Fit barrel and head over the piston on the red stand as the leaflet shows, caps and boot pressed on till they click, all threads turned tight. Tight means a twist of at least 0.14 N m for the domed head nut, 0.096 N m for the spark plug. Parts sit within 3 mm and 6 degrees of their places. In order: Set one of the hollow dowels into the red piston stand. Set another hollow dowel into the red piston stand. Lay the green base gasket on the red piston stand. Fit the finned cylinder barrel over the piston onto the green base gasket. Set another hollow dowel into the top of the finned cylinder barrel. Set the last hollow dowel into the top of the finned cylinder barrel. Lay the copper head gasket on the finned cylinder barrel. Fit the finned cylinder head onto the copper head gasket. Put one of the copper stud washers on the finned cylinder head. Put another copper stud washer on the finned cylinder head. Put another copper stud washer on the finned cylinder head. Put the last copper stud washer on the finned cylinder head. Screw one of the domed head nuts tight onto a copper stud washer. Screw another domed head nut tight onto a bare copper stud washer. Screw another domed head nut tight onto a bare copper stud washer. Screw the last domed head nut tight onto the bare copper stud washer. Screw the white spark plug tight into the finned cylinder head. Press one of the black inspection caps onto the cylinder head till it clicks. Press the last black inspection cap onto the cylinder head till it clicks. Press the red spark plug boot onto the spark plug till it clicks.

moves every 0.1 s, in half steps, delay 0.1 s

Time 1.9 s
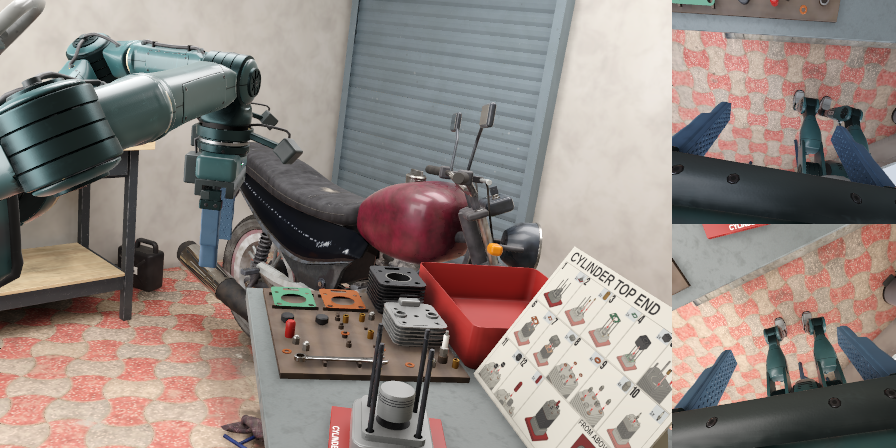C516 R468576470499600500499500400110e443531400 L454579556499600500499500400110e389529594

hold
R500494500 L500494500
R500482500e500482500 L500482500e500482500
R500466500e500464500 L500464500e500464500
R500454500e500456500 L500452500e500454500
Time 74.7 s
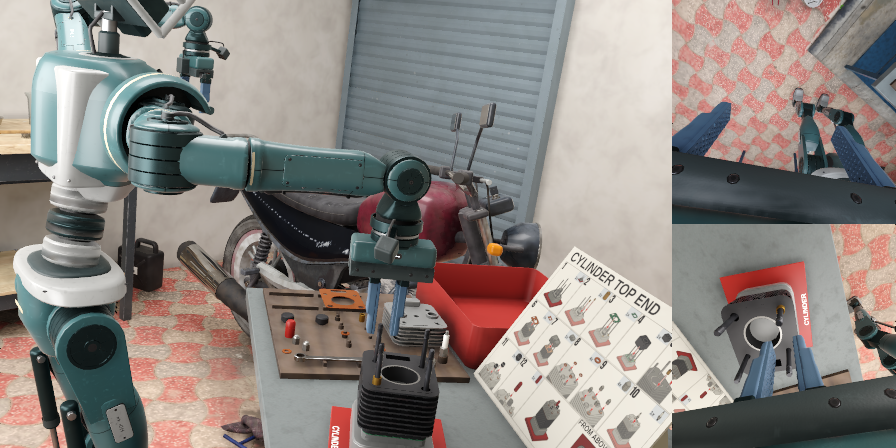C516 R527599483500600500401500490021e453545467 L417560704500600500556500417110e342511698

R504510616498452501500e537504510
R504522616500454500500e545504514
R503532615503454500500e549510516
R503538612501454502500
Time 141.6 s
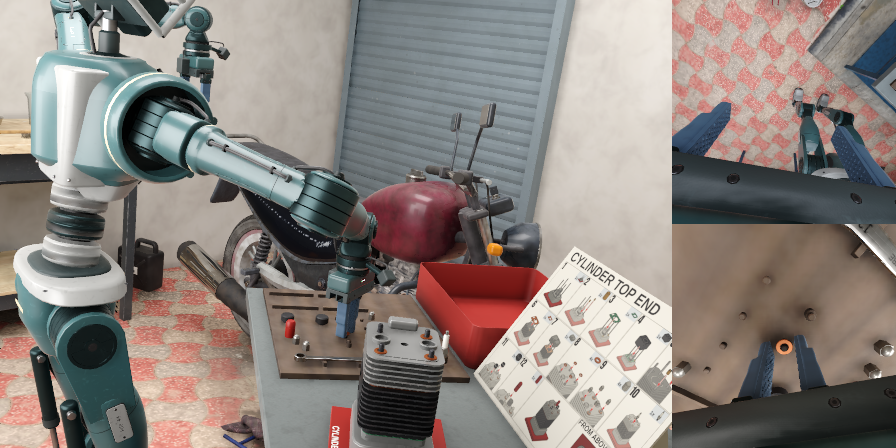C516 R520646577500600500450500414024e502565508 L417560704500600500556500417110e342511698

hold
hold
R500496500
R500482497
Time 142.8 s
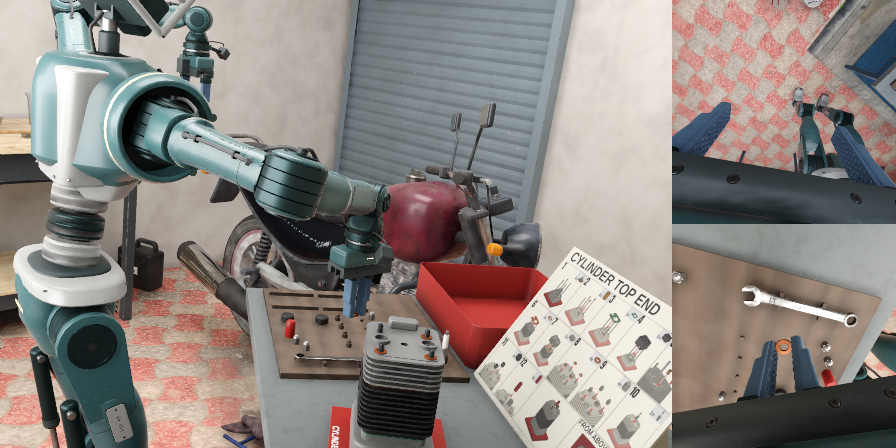C516 R522624550500600500414500449017e484552483 L417560704500600500556500417110e342511698

R507444402500550500500
R506442401498550501500
R506442401498552501500e437488462
R506444401500554500500
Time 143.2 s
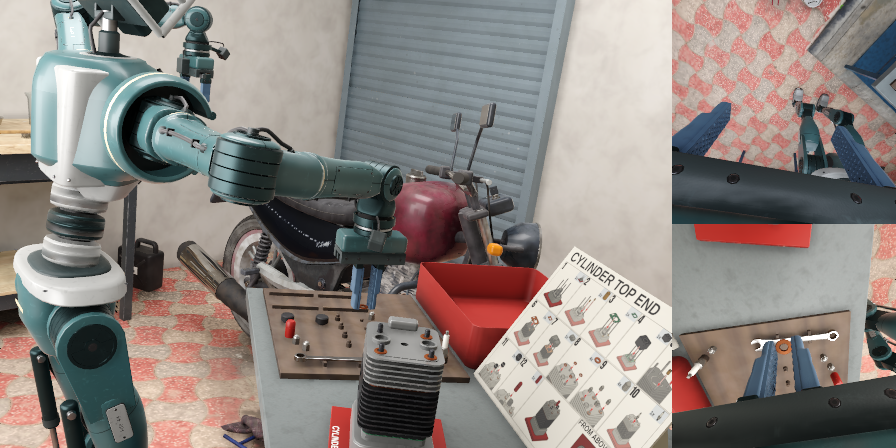C516 R524611528500600500401500485017e470547473 L417560704500600500556500417110e342511698

R506448401500554500500
R507454398498554501500
R505462396498554501500
R505480402500552500500
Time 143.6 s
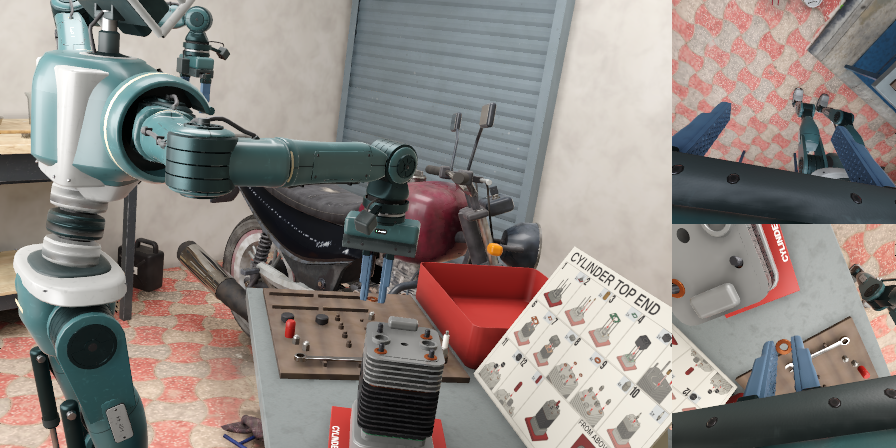C516 R526600506500600500404500527017e458545469 L417560704500600500556500417110e342511698

R506498414500548500500e474500492
R506512441497530500500e484504495
R503516470497512500500
R500510487
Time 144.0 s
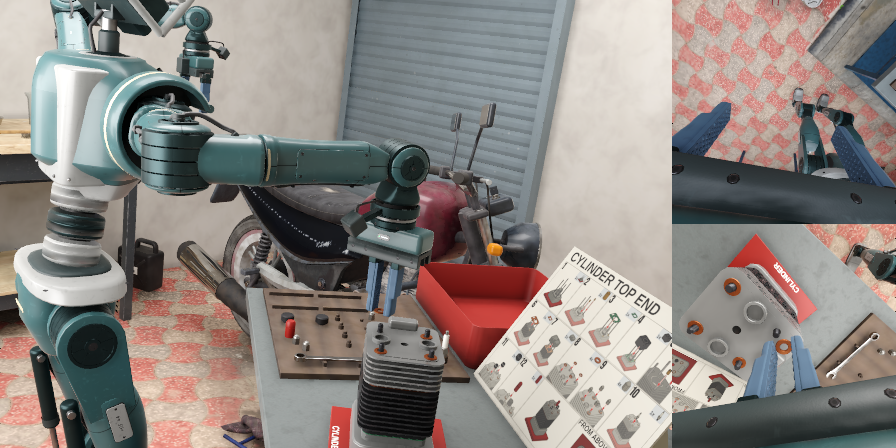C516 R527600490500600500415500553017e454545467 L417560704500600500556500417110e342510698

R499504496500500500500
hold
hold
R501504502
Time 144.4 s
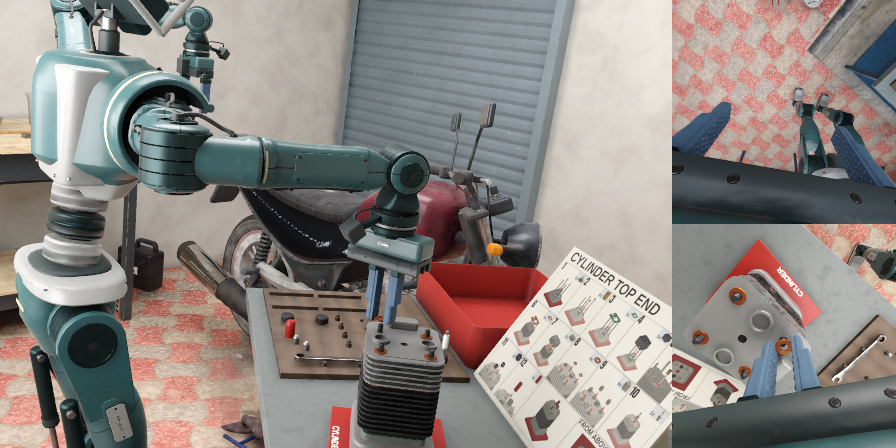C516 R527601489500600500416500554017e454545467 L417560704500600500556500417110e342510698

R503508500
R503512500
R501512502
hold
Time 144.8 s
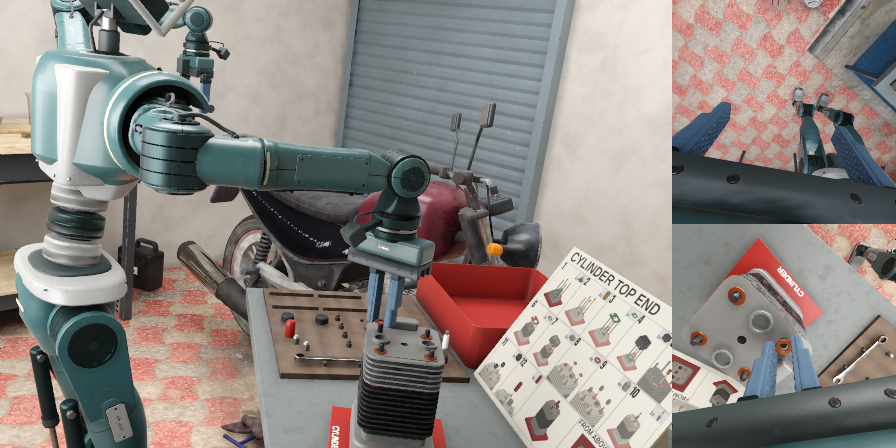C516 R527603489500600500416500554017e455545467 L417560704500600500556500417110e342510698

R500502500
hold
hold
R500504500
R500508500
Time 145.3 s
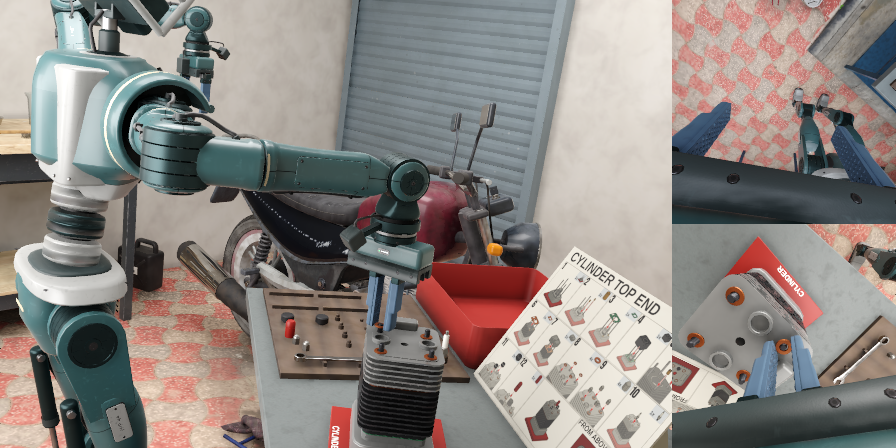C516 R527603489500600500416500554017e455545467 L417560704500600500556500417110e342510698

R500510500
R500510500
hold
hold
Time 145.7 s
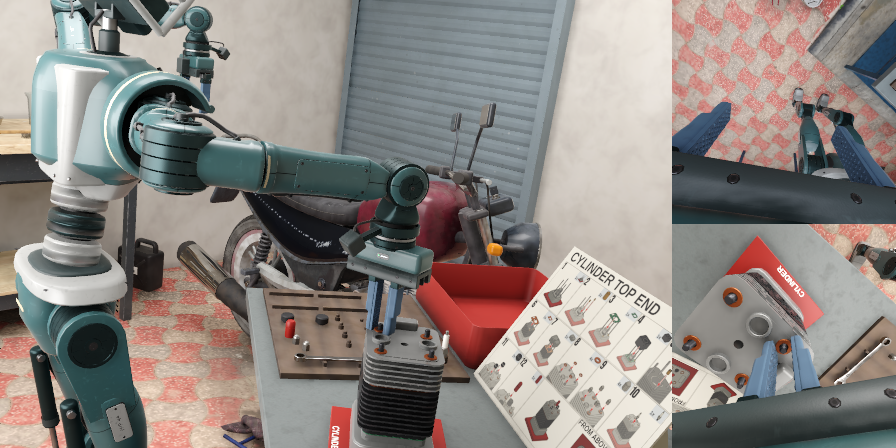C516 R527605489500600500416500554017e455545467 L417560704500600500556500417110e342510698

R500502500500500500510
R500502500500500500507
hold
hold
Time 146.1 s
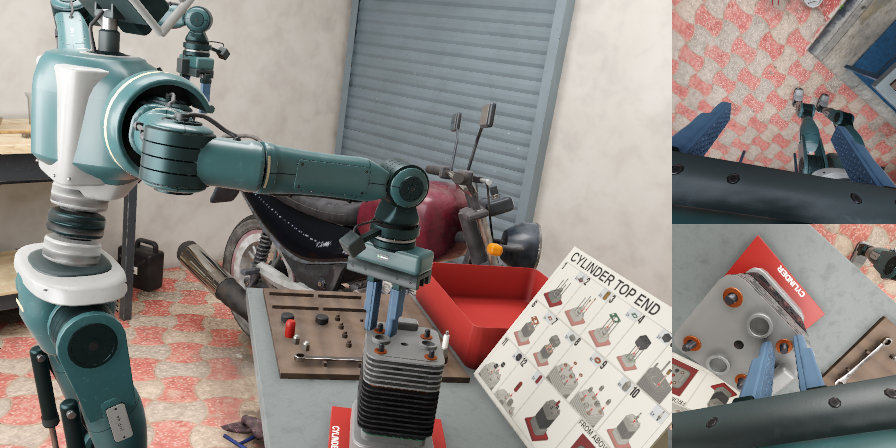C516 R527605489500600500416500554024e455545467 L417560704500600500556500417110e342510698

R498498501
R496484505
R494466512500496500500
R485466541500474500500
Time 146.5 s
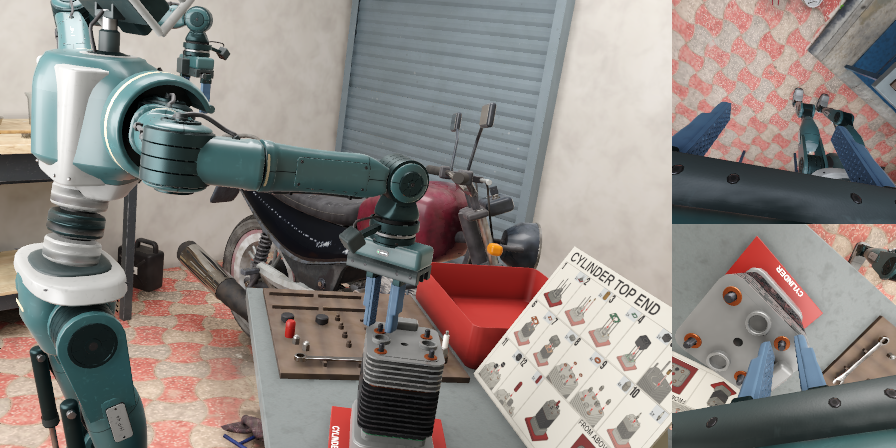C516 R526602490500600500415500553024e454545467 L417560704499600500556500417110e342510698

R475480571500450500500
R470506584500438500500e510508503
R469528590500436500500
R469544593500436500500
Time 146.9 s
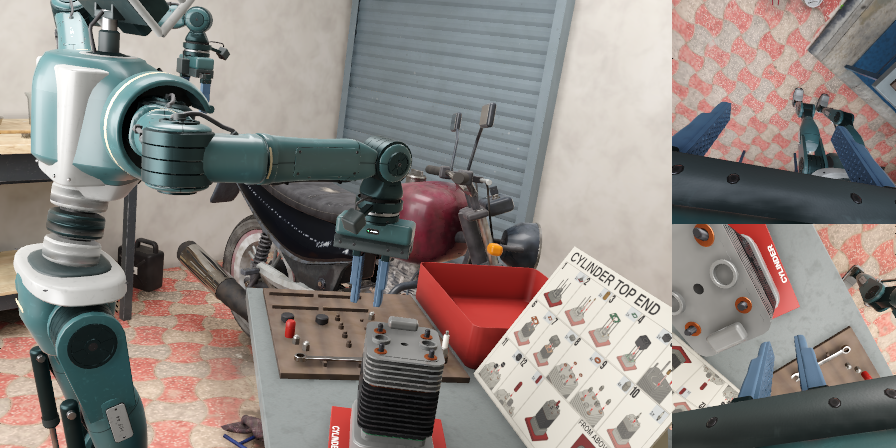C516 R520602507500600499401500512024e456546468 L417560704499600500556500417110e342511698

R467556594501432502500
R468560591501434502500
R469562593500434500500
R468562591502434499500
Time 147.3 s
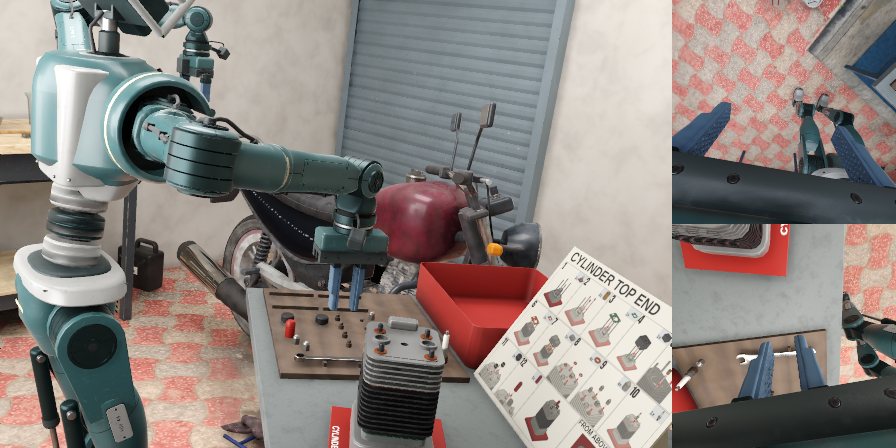C516 R513615528500600499407500462024e465546471 L417560704500600500556500417110e342511698

R467564589503432500500
R468564588500436500500
R470562587500442500500
R474558579500446500500
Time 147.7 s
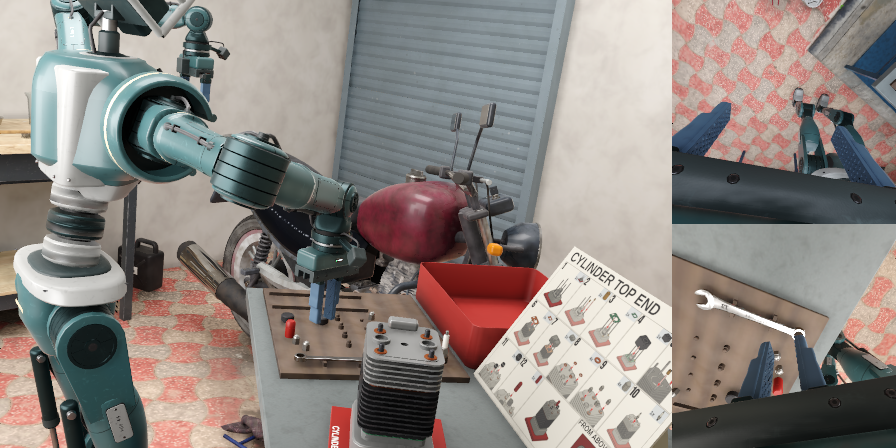C516 R505629547500600500436500423024e480551480 L417560704499600500556500417110e342511698

R477554567500450500500
R483542545500468500500
R491528524502488499500
R497512510
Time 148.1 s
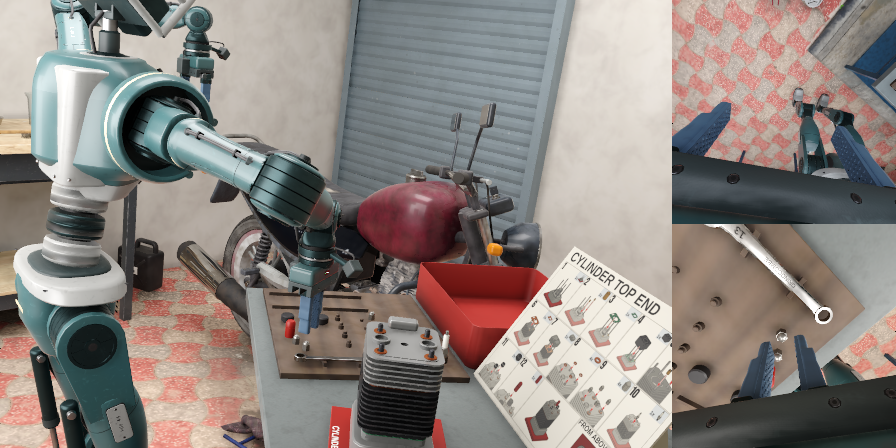C516 R502638557500600499457499410024e489557487 L417560704499600500556500417110e342511698

R500504503501500502500
hold
R502500499500500500500
R500502500500500500497
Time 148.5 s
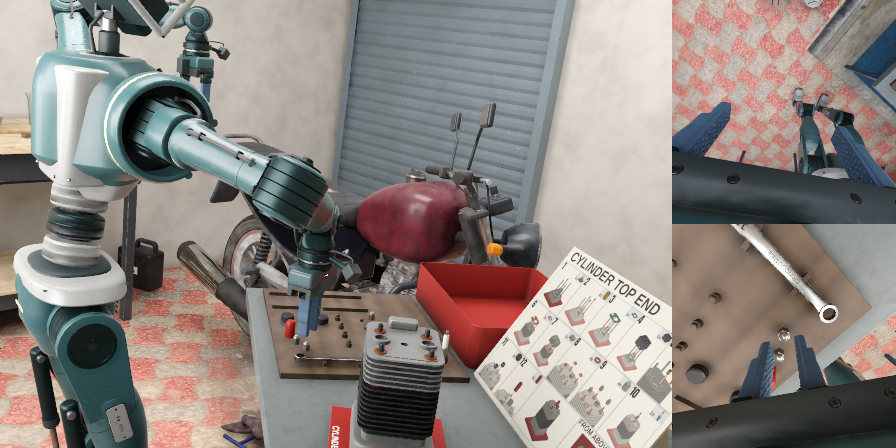C516 R501639558499600500458500409024e490557489 L417560704500600500556500417110e342511698

R500514500
R500528500e508502507
R502532499e509502508
R502528499
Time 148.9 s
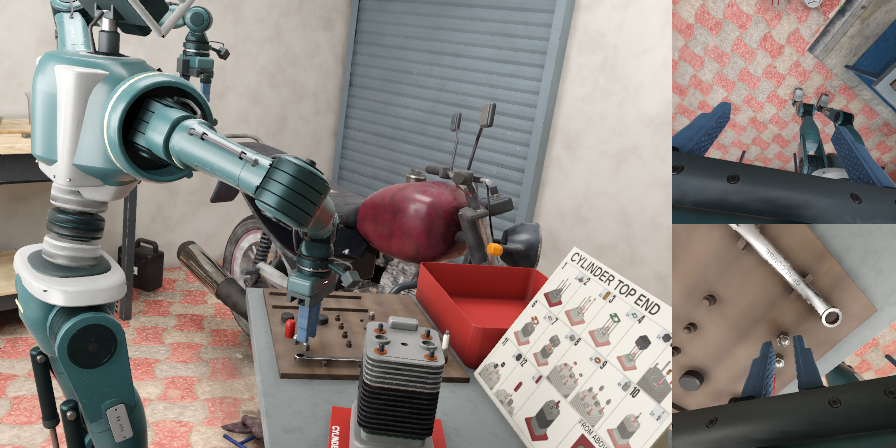C516 R501643558499600500458500409021e490558489 L417560704500600500556500417110e342511698

R500516500
R500506500
R500500500
hold
R500500500499500498479
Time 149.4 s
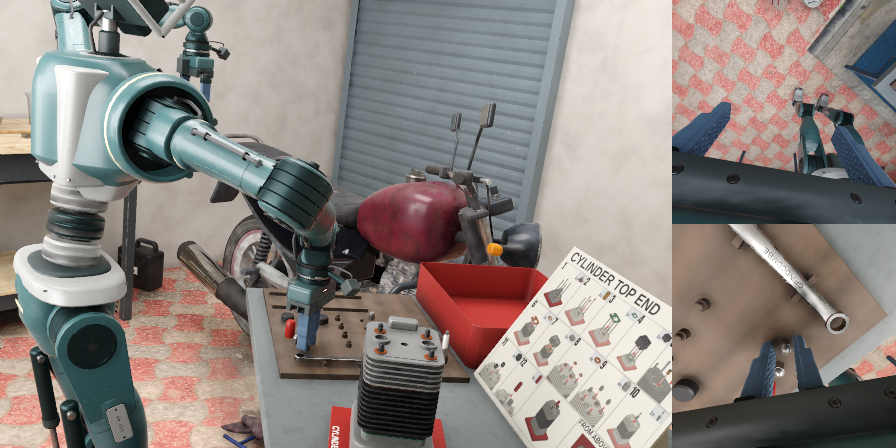C516 R502646558499600500458500409021e491559491 L417560704500600500556500417110e342511698

R500500500
R500500500500500500500
R500500500
R499496498
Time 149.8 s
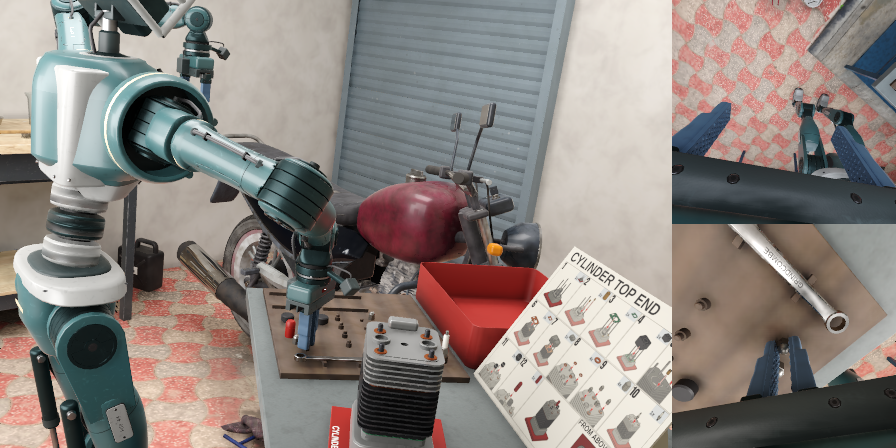C516 R502646558500600500458500409013e491559491 L417560704500600500556500417110e342511698

R501482494
R504464485
R512446459
R520434430
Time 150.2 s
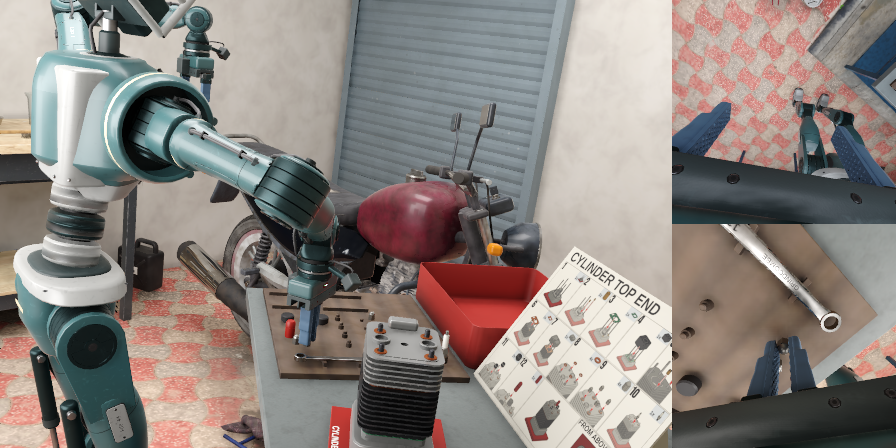C516 R502641555500600500458500409012e487555486 L417560704499600500556500417110e342511698

R521430415500498500500
R523432411
R525432409
R525434409
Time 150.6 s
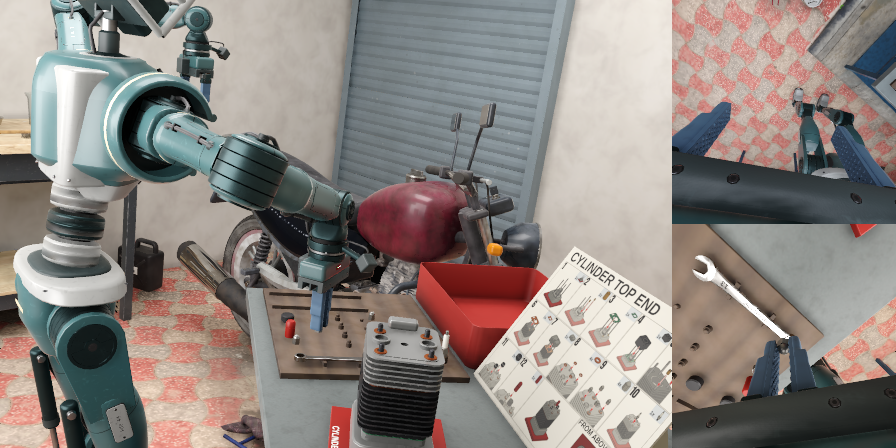C516 R508625537500600500458500409012e469547473 L417560704500600500556500417110e342511698

R525434409500498500500e427488469
R525434409
R523436411498498501500
R525436409498498501500
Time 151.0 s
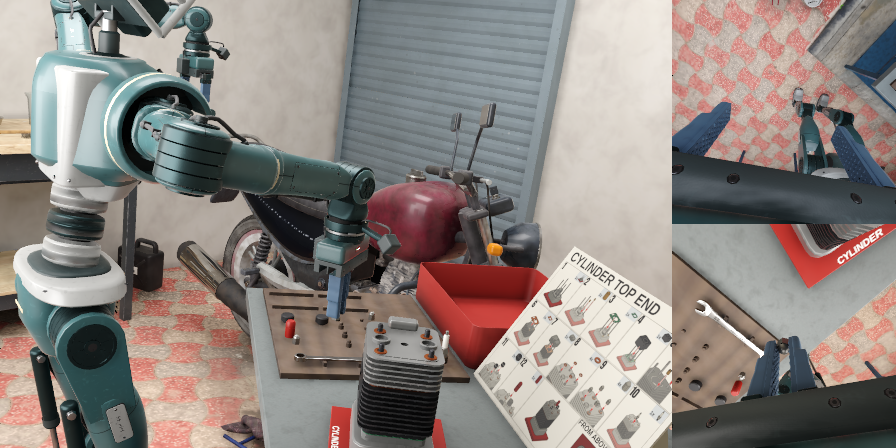C516 R513610517500600500459501409012e455545468 L417560704500600500556500417110e342511698

R527440405e470500493
R527448403e479502495
R528464397500498500500e482500496
R529480391e494500499
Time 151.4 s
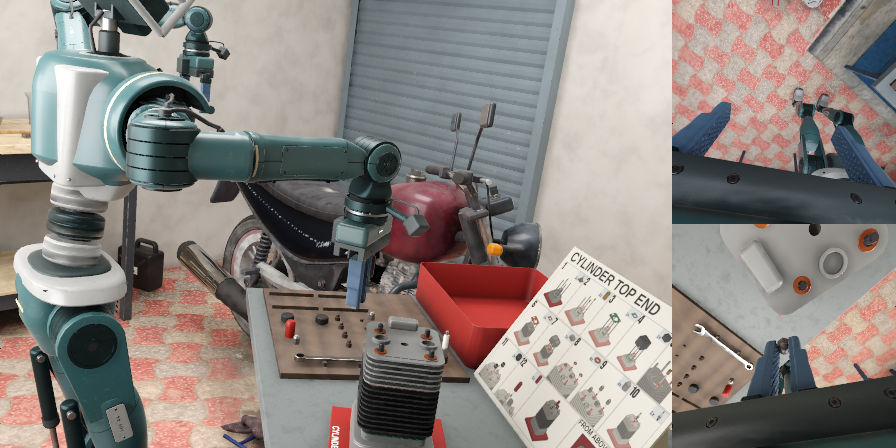C516 R519598496500600501460500408012e449544466 L417560704500600500556500417110e342511698

R528494397497498500500
R525504409497498500500
R520512436
R511516464
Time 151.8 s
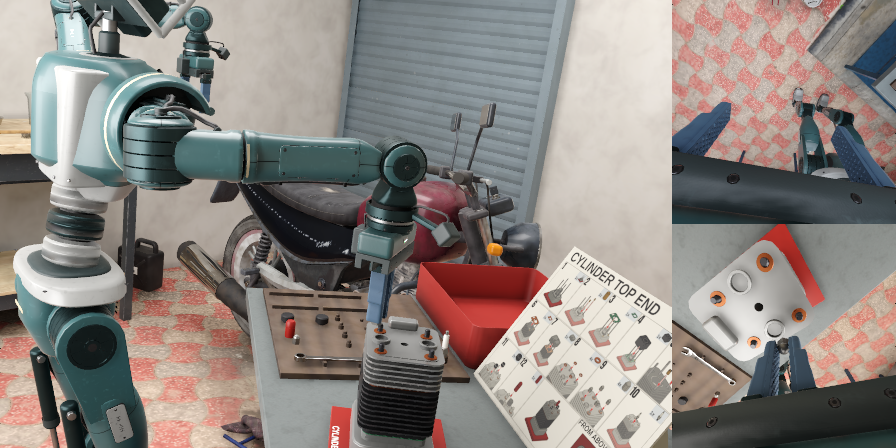C516 R525597475500600501461500408012e450544466 L417560704500600500556500417110e342511698

R505510486
hold
hold
R500506500500496500500
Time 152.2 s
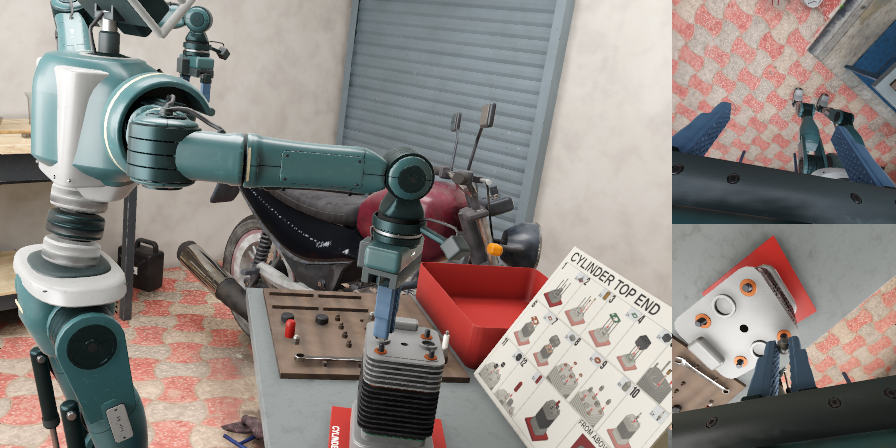C516 R526599472500600500462500408012e451544467 L417560704500600500556500417110e342511698

R502510499500492500500
R502512499500494500500
R500512500
R500510500
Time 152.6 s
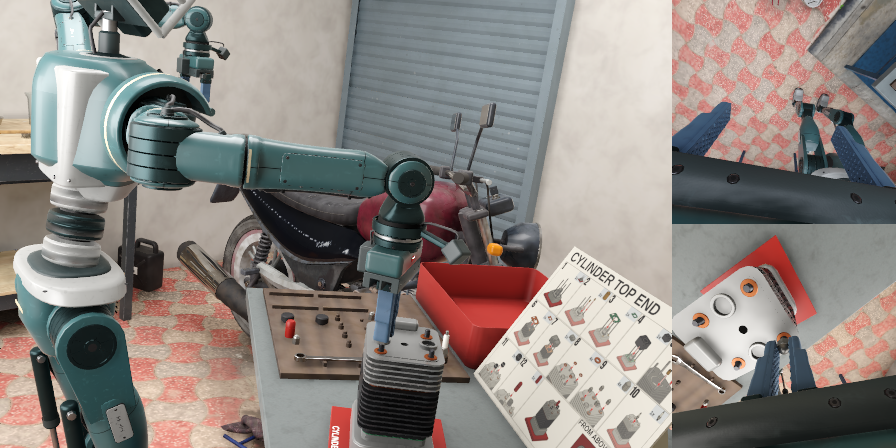C516 R526601471500600500465500406012e451544467 L417560704500600500556500417110e342511698

R500508500
hold
hold
R500504500500548500500e502508499
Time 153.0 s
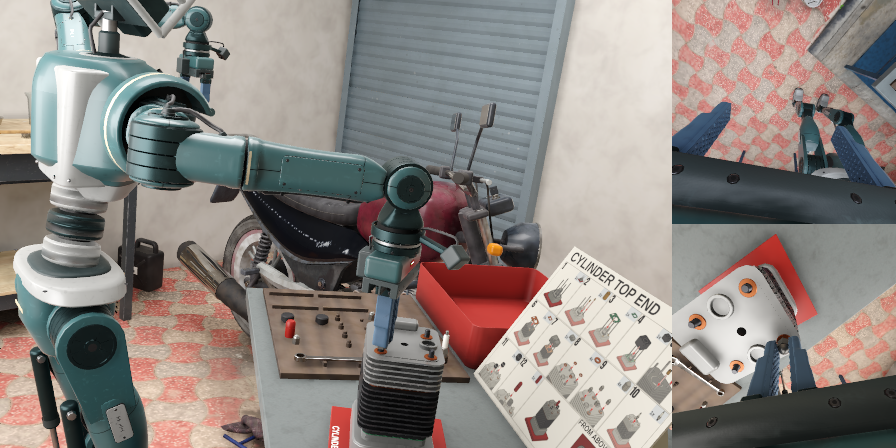C516 R526602472500600500465500406012e451544467 L417560704500600500556500417110e342511698

R500504500500596500500
R500504500500616500500
R500504500500616500500
R500504500500614500500e500504500
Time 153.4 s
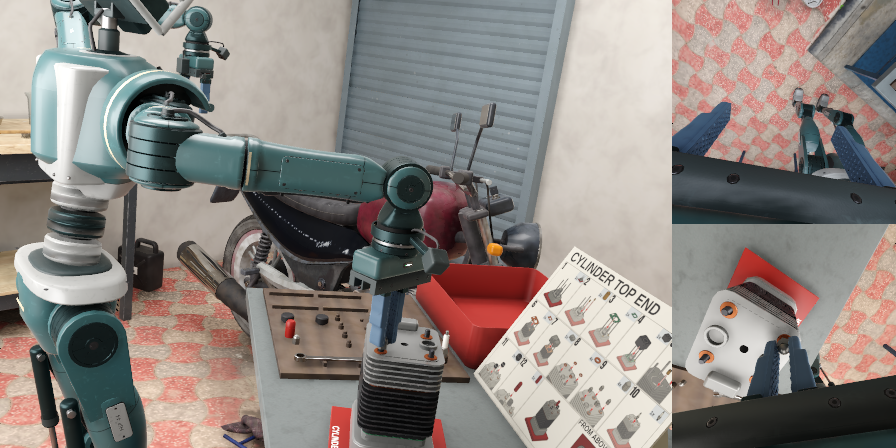C516 R526602472500600500414500449012e451544467 L417560704500600500556500417110e342510698

R500504500502614499500
R500504500502616499500
R500504500500616500500
R500504500501616502500e500502500
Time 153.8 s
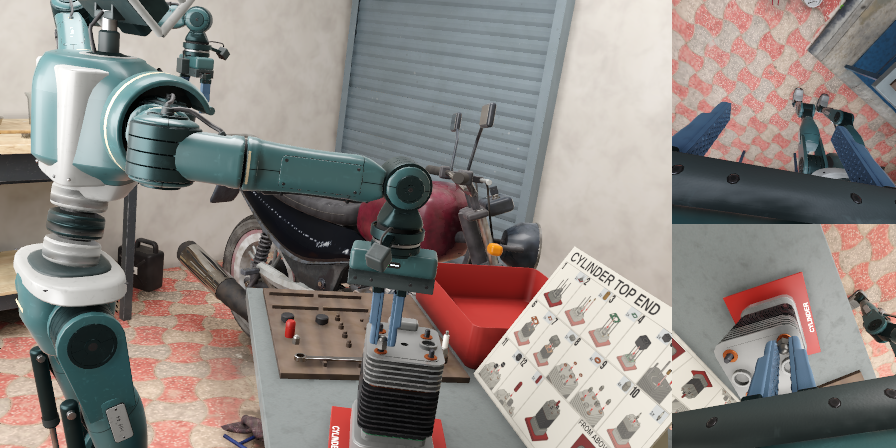C516 R526602472500600500402500522012e451544467 L417560704500600500556500417110e342511698

R500504500501616502500
R500504500500616500500
R500504500500616500500e500498500
R500504500500616500500
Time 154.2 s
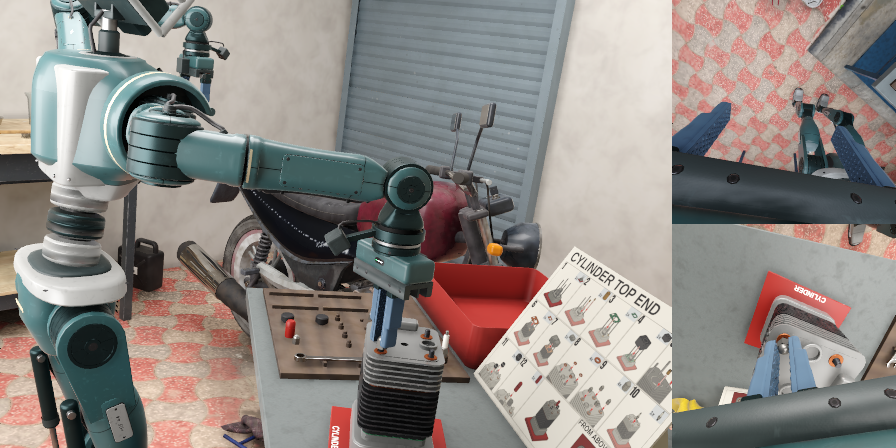C516 R526602472500600500464500593012e451543467 L417560704500600500556500417110e342510698

R500504500500616500500
R500504500500616500500e500500500
R500504500500616500500
R500504500502616499500
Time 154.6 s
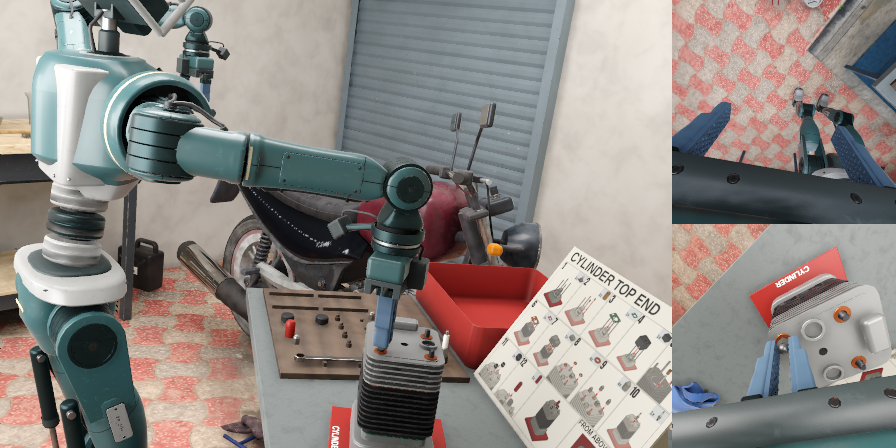C516 R526602472500600499549500587012e451542467 L416560704499600500556500417110e342511698

R500504500502618499500e500496500
R500504500501616502500
R500504500501614502500
R500504500500616500500e500500500
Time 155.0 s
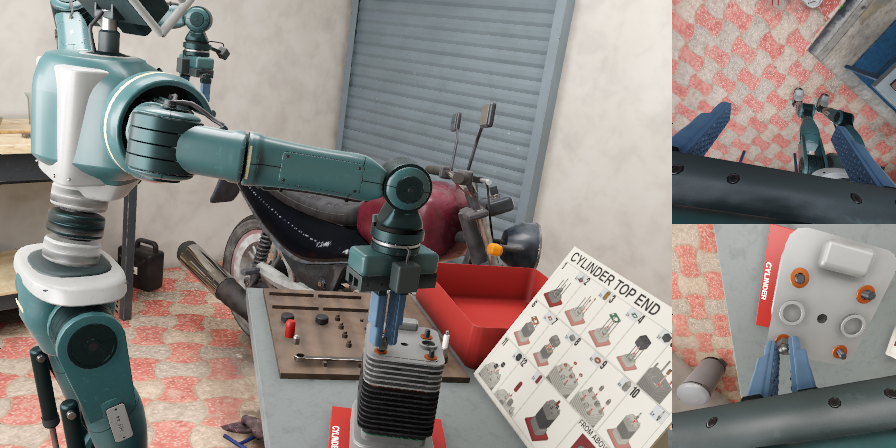C516 R526602472500600500598500519012e451541467 L417560704500600500556500417110e342510698

R500504500500618500500
R500504500501618502500
R500504500500608500500e500500500
R500502500500566500500
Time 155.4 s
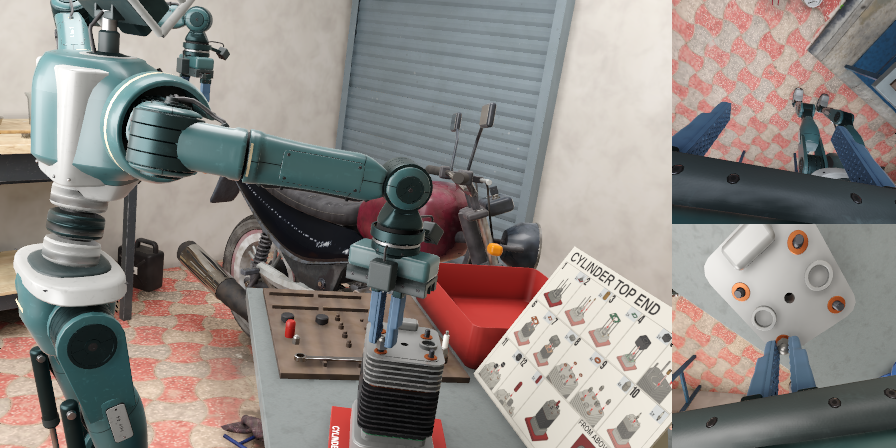C516 R526602472500600500578500437012e451541467 L416560704500600500556500417110e342511698

hold
R500502500502504499500
hold
hold
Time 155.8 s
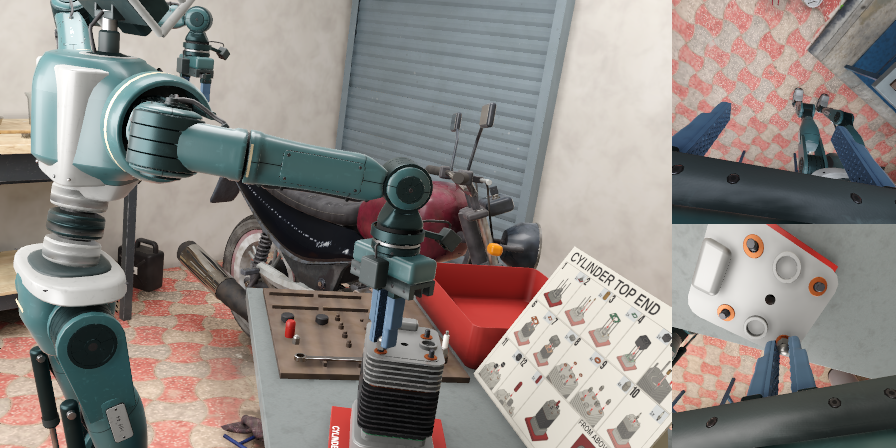C516 R526602472501600500564499423012e451541467 L417560704500600500556500417110e342511698

R500502500501452502510
R500502500498404501508
R500500500500386500500e500502500
R500498500500386500500
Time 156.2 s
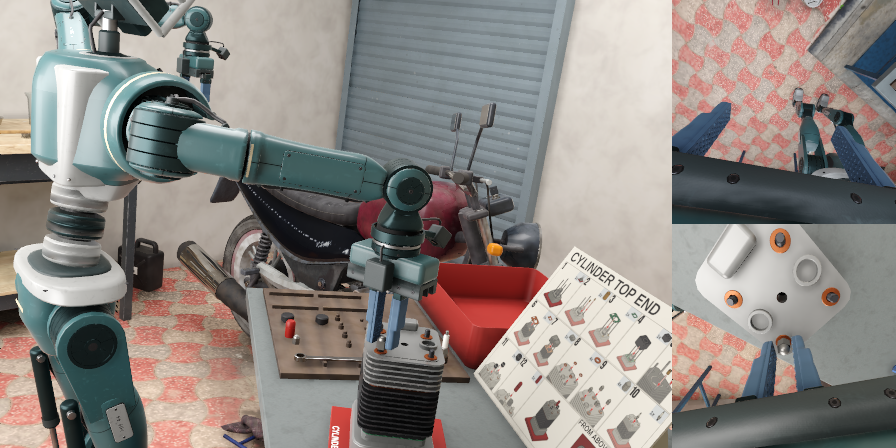C516 R526603472500600500591500459020e451541467 L417560704499600500556500417110e342511698

R500500500500384500500e499510498
R500500500500384500500
R500500500500384500500
R500500500499384498500e500502500
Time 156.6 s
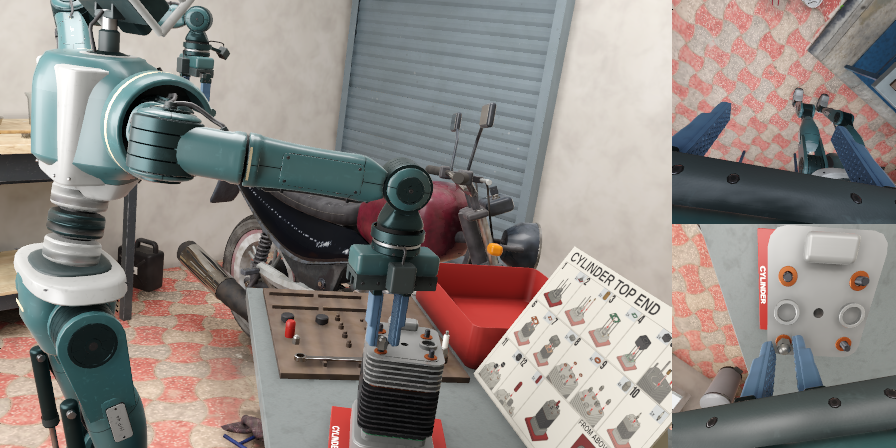C516 R526602472500600500590500544020e451542467 L417560704500600500556500417110e342510698

R500500500499384498500
R500500500500384500500e500504500
R500500500500384500500
R500500500500386500500e502508499
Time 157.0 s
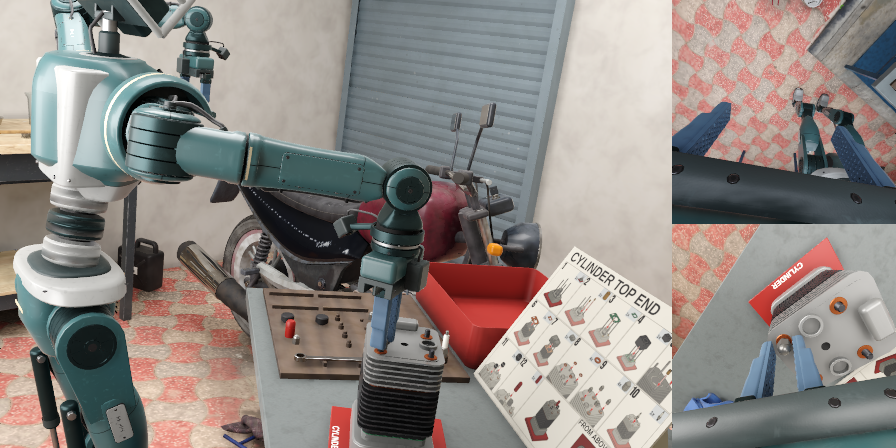C516 R526602472500600500523500597020e451542467 L417560704500600500556500417110e342511698

R500500500500384500500
R500500500500384500500
R500502500499386498500e500502500
R500500500499386498500
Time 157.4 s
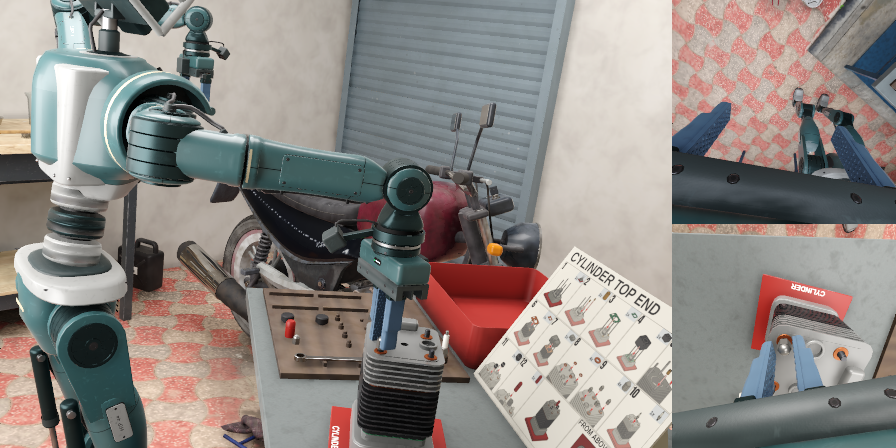C516 R526602472500600500441500581020e451543467 L417560704499600500556500417110e342511698

R500500500500384500500e500506500
R500500500500384500500
R500500500500386500500
R500498500498386501500e502508499
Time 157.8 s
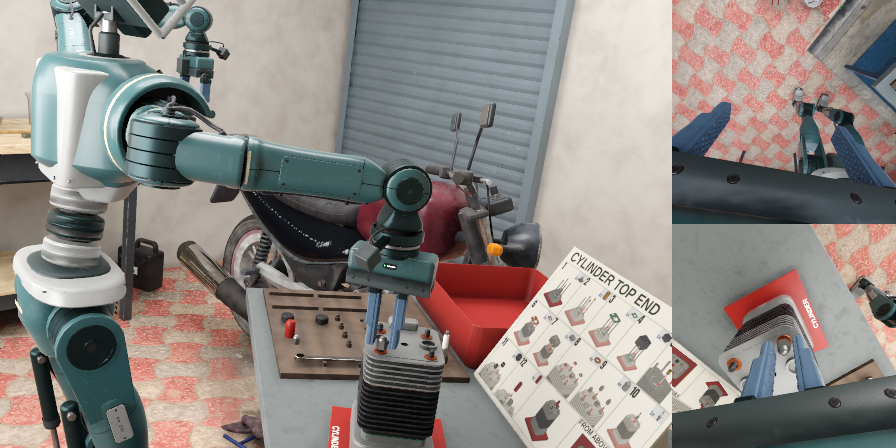C516 R526602472500600500400500506020e451543467 L417560704500600500556500417110e342511698

R500500500498384501500
R503502500500384500500
R500502500500386500500e500504500
R500500500500394500500
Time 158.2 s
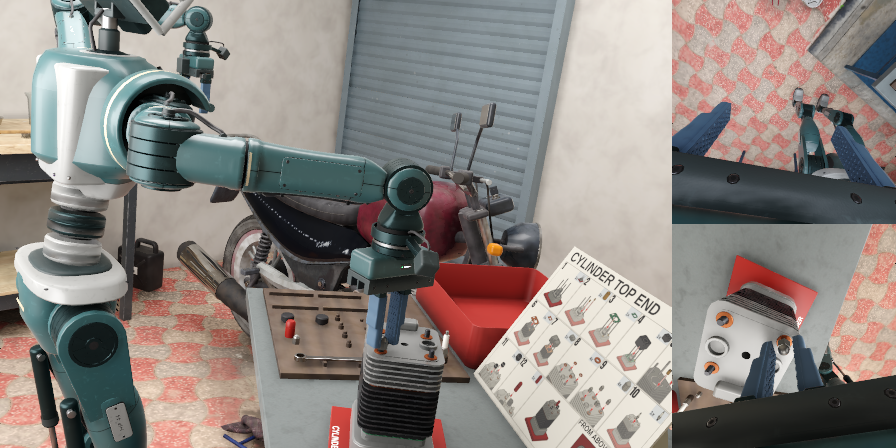C516 R526602472500600500431500427020e451545467 L417560704499600500556500417110e342510698

R500500500500434500500
R500500500500476500500
hold
hold
